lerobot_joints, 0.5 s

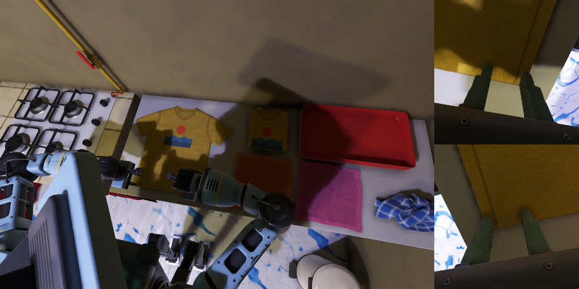R joints 110 41 -98 124 76 -83 -6, 395 -150 27, 0 0 -100, 100 0 0, 36. L joints 110 41 -98 124 77 -82 -5, 395 147 26, 0 0 -100, -100 -1 0, 36. Torso joints 377. Base. Camera 302 -351 898, 33 16 -93, 17 -98 -11
{"right_j1.pos": 110.0, "right_j2.pos": 41.4, "right_j3.pos": -97.6, "right_j4.pos": 124.4, "right_j5.pos": 76.2, "right_j6.pos": -82.8, "right_j7.pos": -5.8, "right_grip.pos": 33, "left_j1.pos": 110.5, "left_j2.pos": 40.7, "left_j3.pos": -98.2, "left_j4.pos": 123.8, "left_j5.pos": 76.8, "left_j6.pos": -82.3, "left_j7.pos": -5.1, "left_grip.pos": 33, "t1.pos": 376.6, "forward.pos": 0.0, "left.pos": 0.0, "turn_left.pos": 0.0}

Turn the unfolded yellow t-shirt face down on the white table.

{"right_j1.pos": 109.5, "right_j2.pos": 41.3, "right_j3.pos": -97.8, "right_j4.pos": 124.1, "right_j5.pos": 75.6, "right_j6.pos": -82.4, "right_j7.pos": -5.8, "right_grip.pos": 33, "left_j1.pos": 110.0, "left_j2.pos": 40.6, "left_j3.pos": -98.4, "left_j4.pos": 123.6, "left_j5.pos": 76.2, "left_j6.pos": -82.1, "left_j7.pos": -5.2, "left_grip.pos": 33, "t1.pos": 376.6, "forward.pos": 0.0, "left.pos": 0.0, "turn_left.pos": 0.0}
